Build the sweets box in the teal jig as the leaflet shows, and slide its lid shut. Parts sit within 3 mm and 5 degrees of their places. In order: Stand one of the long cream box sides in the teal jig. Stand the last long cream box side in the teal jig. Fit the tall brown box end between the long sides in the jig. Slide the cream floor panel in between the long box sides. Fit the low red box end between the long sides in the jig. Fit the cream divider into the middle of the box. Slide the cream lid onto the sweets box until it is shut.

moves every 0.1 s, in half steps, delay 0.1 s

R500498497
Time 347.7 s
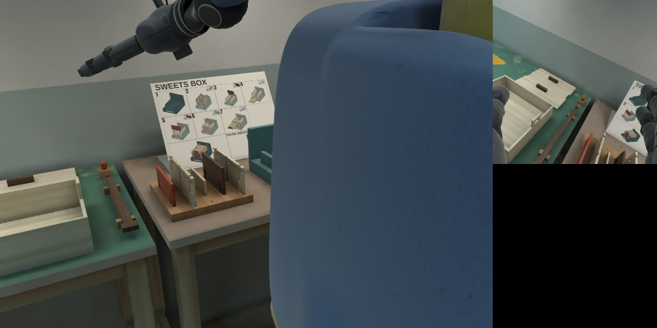C522 R445520442430529565561476576153t500408677i515590678m485590678e564411421

B496500502
B487501506
B474501512
B461501518
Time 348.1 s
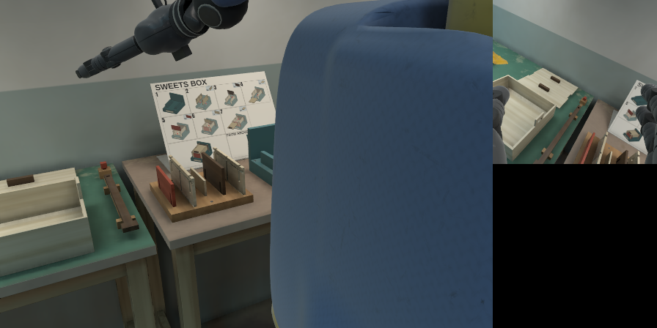C522 R445520438429530564560476577153t500408677i515590678m485590678e564411419

B450501523
B442502527
B437502529
B435501530
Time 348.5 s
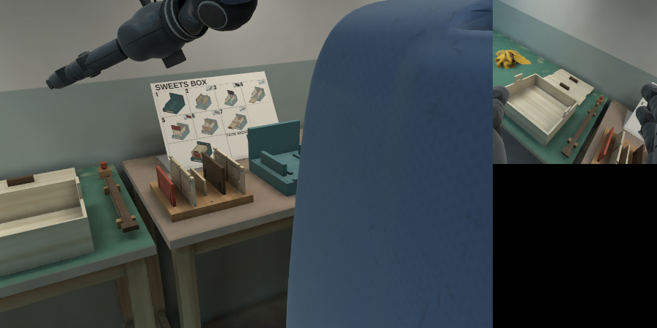C522 R445519407425529559554476580153t500408677i515590678m485590678e565410400

B435501530
B440501528
B448501524
B458501519
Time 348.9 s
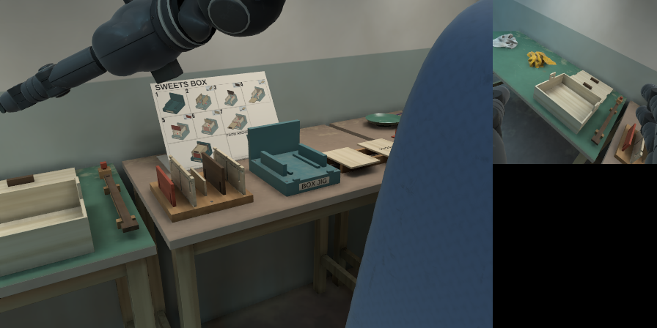C522 R447519372421529553548476585153t500408677i515590678m485590678e567411375

B470502514
B483501508
hold
hold
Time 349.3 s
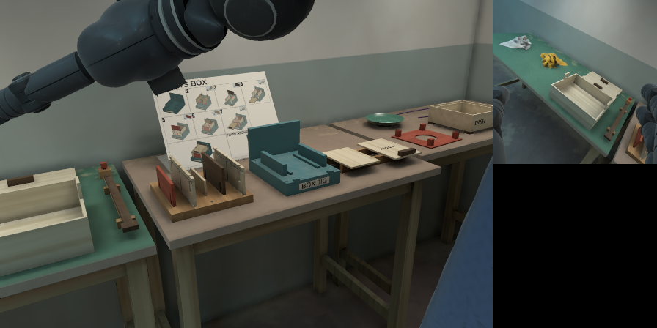C522 R449519358419529550545476586153t500408677i515590678m485590678e569411363

hold
hold
hold
R503508517497502498500t500504500i500496500m500496500e484522563
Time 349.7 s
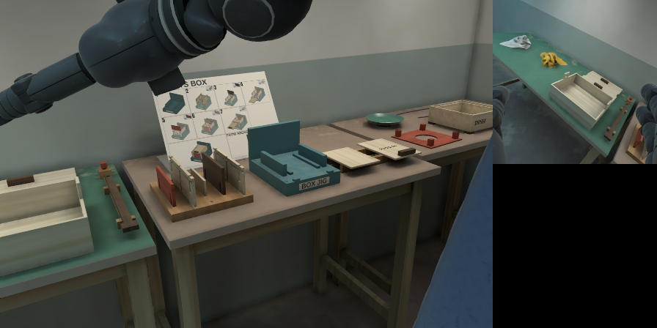C522 R449520359419530550545476586153t500408677i515590678m485590678e570411363

R503520547492506497500t500512500i500488500m500488500e481534603
R500532577488508496500
R503534587488510496500t500510499i500490499m500490499
R507534588486510495500t500508499i500490499m500490499
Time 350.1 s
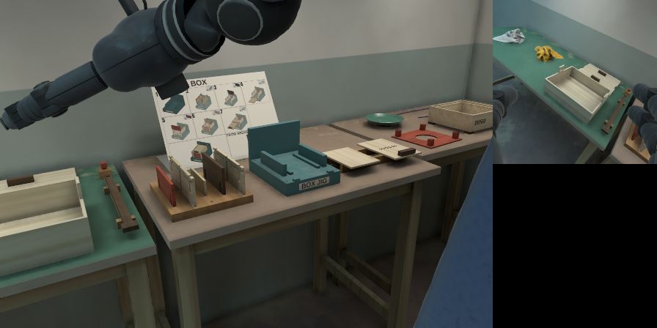C522 R449525370422535552548480586137t500419677i515579679m485579679e567416378

R508536590486512495500t500507500i500489500m500489500
R505540598486514495500t500506500i500488500m500488500e516534589
R504542600486514495500t500506500i500488500m500488500e519536586
R506540599486514495500t500507500i500488500m500488500e521540585
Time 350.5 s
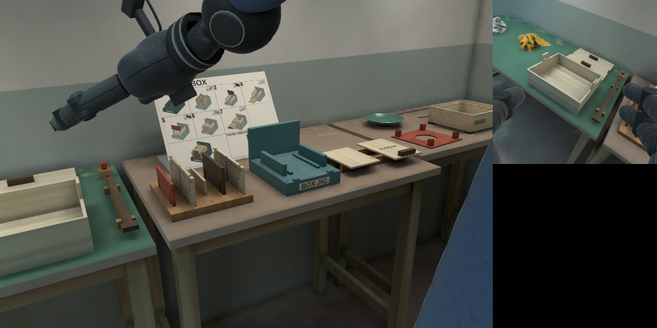C522 R450533390428543554554487583116t500428677i515566678m485566678e570423397

R506540596486514495500t500508500i500488500m500488500e522542581
R504538595488514493500t500508500i500488500m500488500e521542575
R504538595489514494500t500509500i500488500m500488500e519542571
R504540595489516494500t500509500i500488500m500488500e517544567
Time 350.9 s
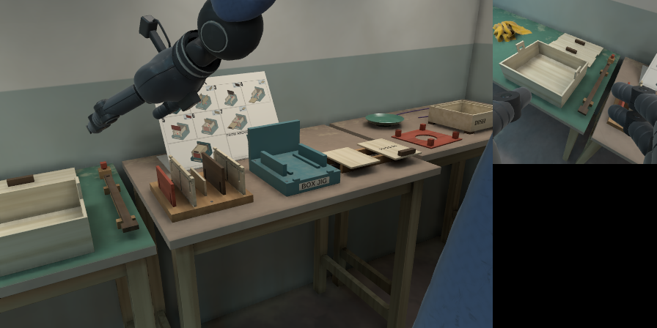C522 R451541409434550556561492579096t500435677i515554678m485554678e575431414

R504540595488516496500t500510500i500488500m500488500e517546565
R504540592489514494500t500509500i500488500m500488500e516544559
R504538595491516496500t500510500i500488500m500488500e514542555
R504540595491516496500t500512500i500488500m500488500e510544550
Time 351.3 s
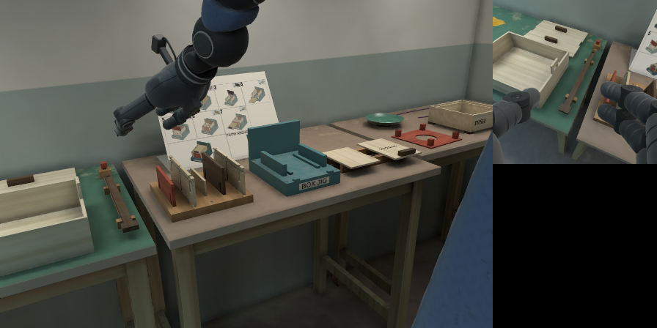C522 R452550430442557558569496572071t500446677i515540678m485540678e578439426

R504538595491516496500t500512500i500488500m500488500
R504538595491516496500t500512500i500488500m500488500
R504540592491518496500t500512500i500489500m500489500
R506540594492518497500t500512500i500495500m500495500
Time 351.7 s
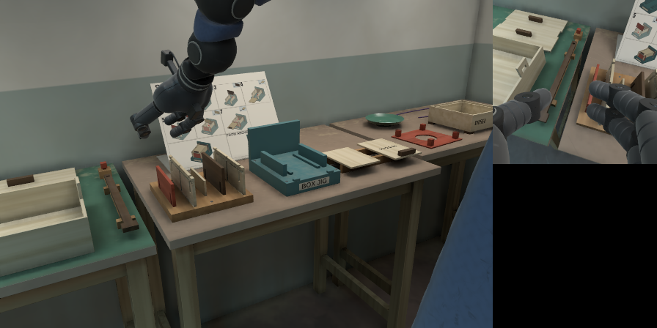C522 R453560453452564560578499563040t500462677i515524678m485524678e580448436

R504538595492518497500t500512500i500496500m500496500e498542533
R504540595494518495500t500512500e493540530
R503540594495518496500t500505498i500494498m500494498e489544529
R504546585495516496500t500503500i500499500m500499500e486548529
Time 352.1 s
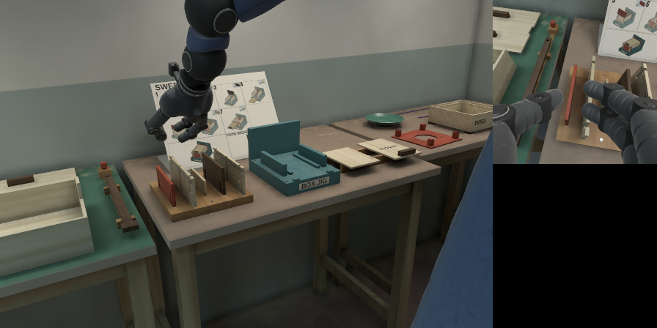C522 R454569474462569562585500552021t500476677i515519678m485519678e580456443

R502548571497514498500t500504499i500497499m500497499e484546525
R503550547498510499500t500512497i500493498m500493498e482542521
R501548526t500501500i500501500m500501500e481538519
R500538510t500499501i500503501m500503501
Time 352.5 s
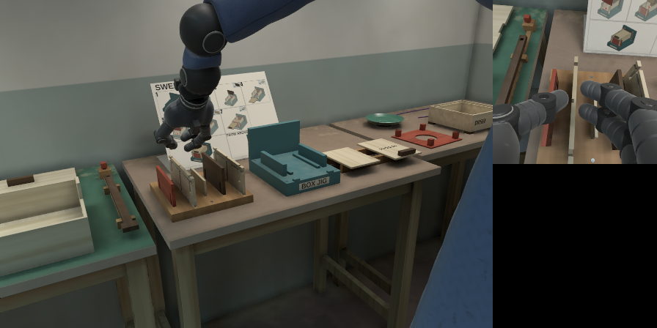C522 R455579487469571563590500545013t500481675i515516677m485516677e577465448

R500526500
R501514496
hold
hold
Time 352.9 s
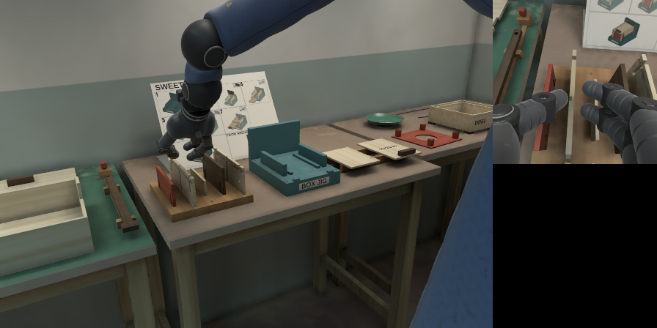C522 R455585488469571563590500544016t500480676i515518678m485518678e575469450

hold
hold
hold
R496494495
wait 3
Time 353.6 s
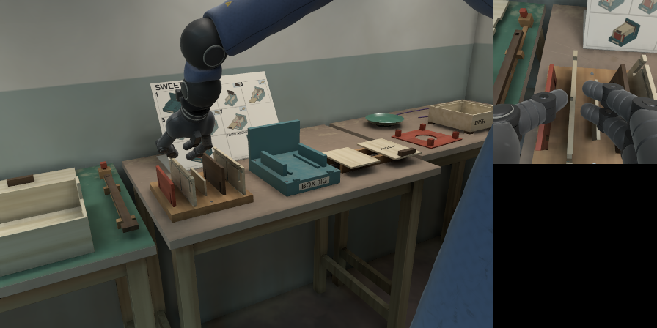C522 R455585488469571563590500544016t500480676i515518678m485518678e575469450

R498508499500502500500
R496518499
R496526499
R497530498
R498532496
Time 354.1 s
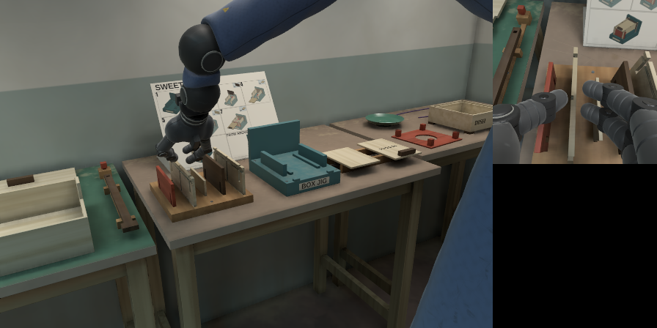C522 R455587488469571564590500543016t500480676i515518678m485518678e573471450

R500532497
R500530497
R500528497501500498500
R500524497
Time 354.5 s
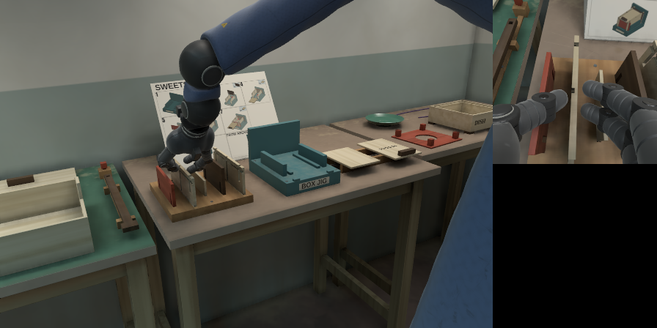C522 R454595489469571564590500543016t500480676i515518678m485518678e571475452

R500518497
R500508497
hold
hold
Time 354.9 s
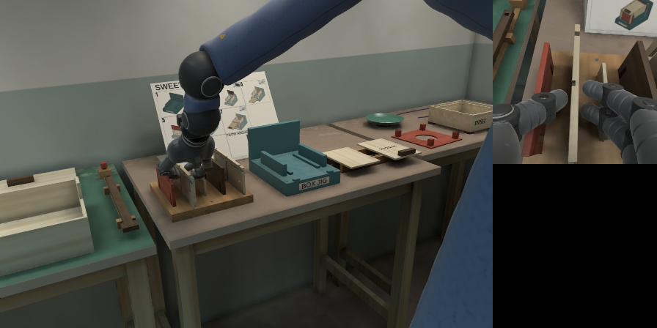C522 R454600489470571564590499543016t500480676i515518678m485518678e570478453

Rt500505500i500495500m500495500
R500498497
hold
Rt500505500i500495500m500495500
Rt500505500i500495500m500495500
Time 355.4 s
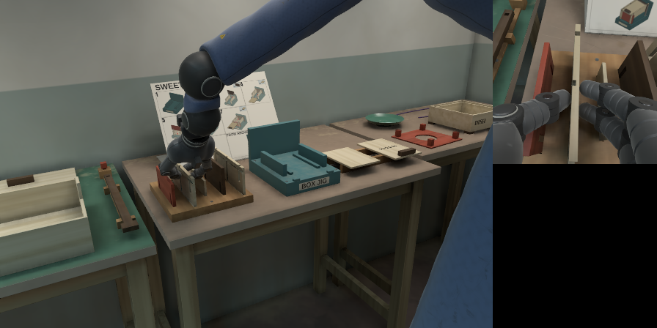C522 R454600488470571564590499543008t500484676i515514678m485514678e570478453

Rt500499500i500499500m500495500
Rt500509496i500493497m500493497
Rt500519490i500486493m500486493
Rt500527485i500481490m500481490
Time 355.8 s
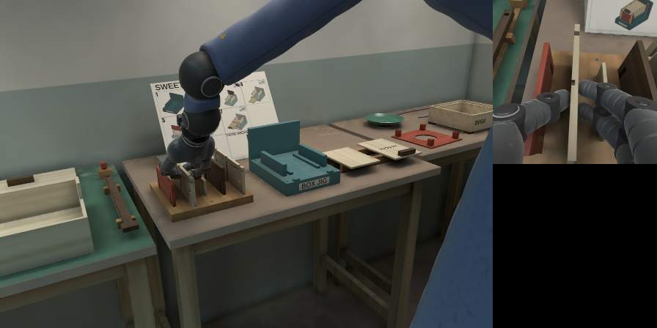C522 R454600488470571564590499543005t500484677i515512678m485512679e570478453

Rt500525486
R500490497t500525487i500481491
R500480497
R500466497m500481491e506484495
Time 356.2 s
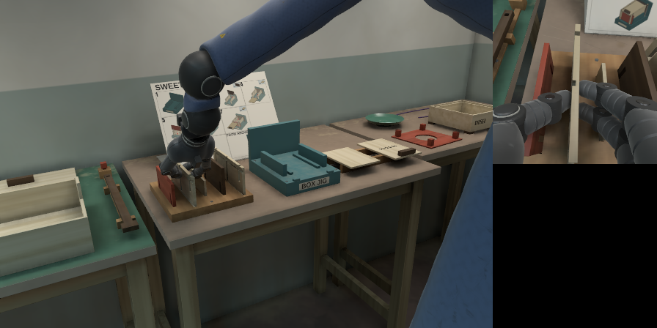C522 R454599489470571564590499543002t500487676i515511677m485511678e570478453

R498452496e510476490
R498444496e513474490
R500446497e513478492
R500458497e509484494
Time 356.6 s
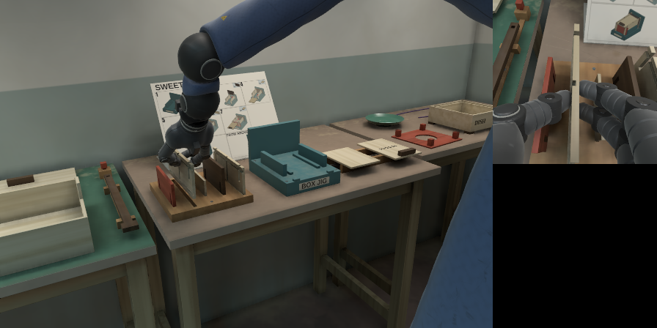C522 R454589488470571564590499543002t500487676i515511677m485511678e572473450

Re503496500
hold
R498498499
hold
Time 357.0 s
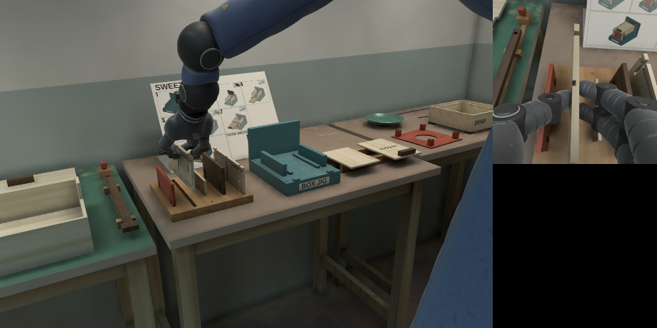C522 R454586488470571564590499543002t500487676i515511677m485511678e573470449

R502484491
R507462480
R513440472
R523428469
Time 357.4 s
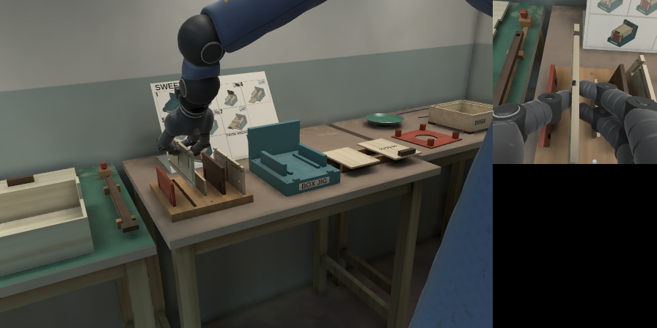C522 R455581486470571564590499543002t500487676i515511677m485511678e574468449

R535432476
R552448491e554466495
R570472509
R584492527
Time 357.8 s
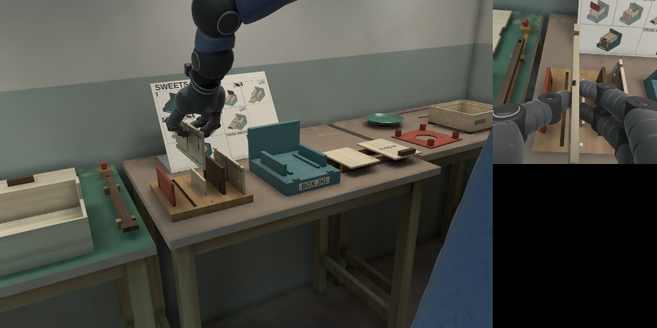C522 R463570483470571564590499543002t500487676i515511677m485511678e583459446

R591504538501502498500
R594510542e585508526
R595512540e589510524
R596512538500502497500e595514523
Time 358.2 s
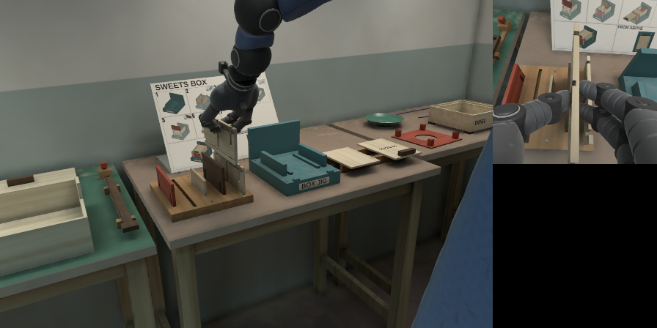C522 R481570490470570564590499543002t500487676i515511677m485511678e601458450

R595512540e597518520
R597510544e601522518
R598510542e607524514
R599510541e606526511
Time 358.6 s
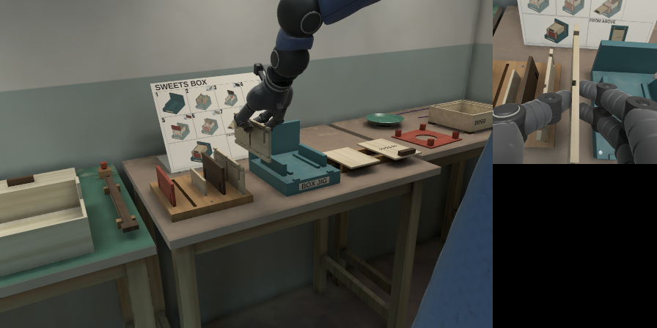C522 R504574501471571564591498542002t500487676i515511677m485511678e622461454

R595510540e604528507
R594510542501502498500
R595512540
R595512540
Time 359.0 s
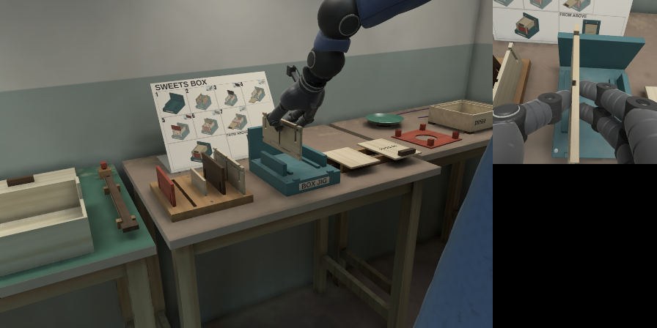C522 R525576510472571565591497542002t500487676i515511677m485511678e643465455

R586514541501500498500
R572520543e590578512
R550528540e575598523
R528534533e545584523
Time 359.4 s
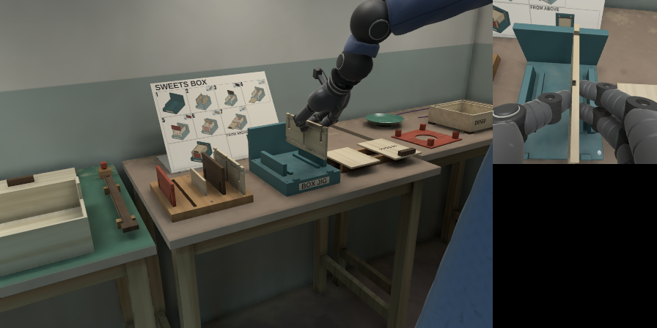C522 R541581520473571565591497542002t500487676i515511677m485511678e664476456

R509532522
R498524509
R497516500
hold
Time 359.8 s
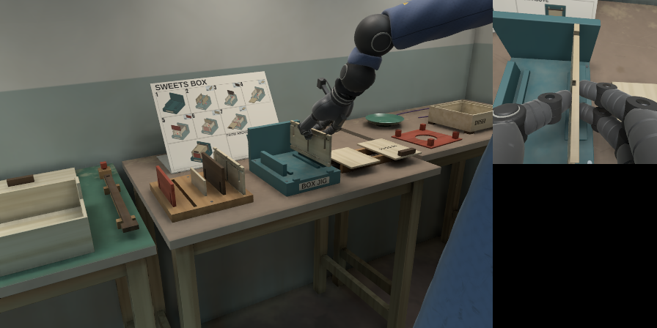C522 R544587524473571565591497542002t500487676i515511677m485511678e669487459

R500500497
hold
hold
R498498503
R498498509
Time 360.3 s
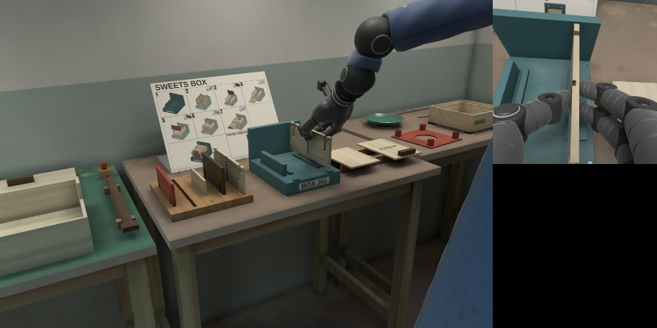C522 R544588524473571565591497542002t500487676i515511677m485511678e669488460

R500500510498500499500
R501502508
R501504506
R500508503
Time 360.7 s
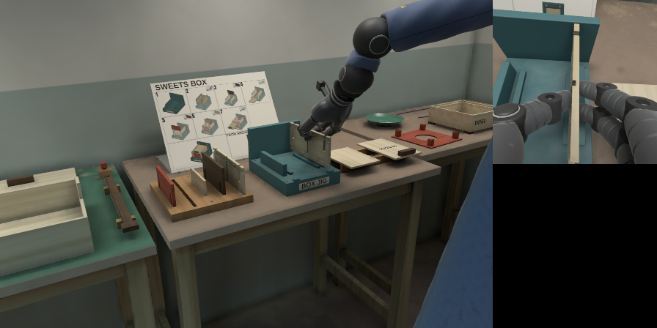C522 R544589527473572564591497542002t500487676i515511677m485511678e669489460

R498510499
R498508499
hold
R500500497
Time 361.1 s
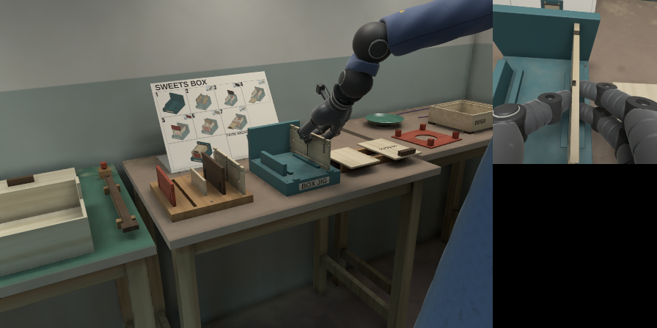C522 R544591527473571565591497542002t500487676i515511677m485511678e669490461

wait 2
Rt500519491i500486494m500485493
Rt500506497i500495498m500495498
Rt500499500i500501500m500501500
Rt500498500i500502500m500502500
Rt500497500i500503500m500503500
Rt500497500i500504500m500503500
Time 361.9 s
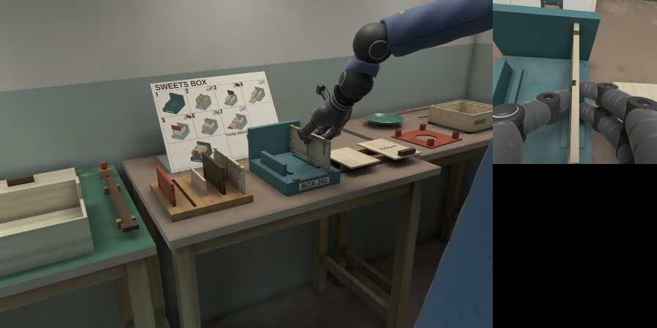C522 R544592527473571565591497542005t500485676i515512677m485512678e669491461

Rt500497500i500503500m500503500
Ri500503500m500504500
R498492496i500502500
R500482497t500499500
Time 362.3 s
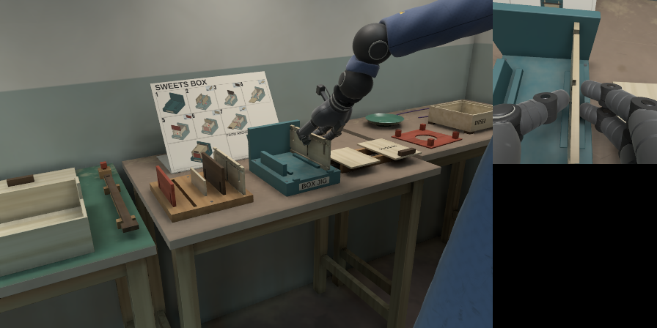C522 R544592527473571565591497542012t500482676i515516677m485516678e669491461

R500466497i500502500
R495446496m500501500
R489434494498500499500e491466488
R471436489491500496500t500499500
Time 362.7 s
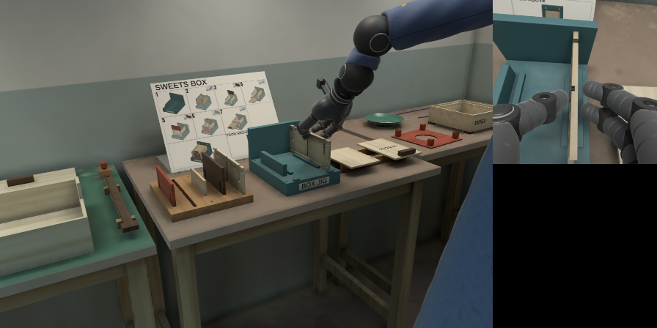C522 R544586527473571565591497542015t500481676i515518677m485518678e670488460

R451448482483500493500
R427472474476500489500
R409492468471500486500
R397506464466500485500e364476519
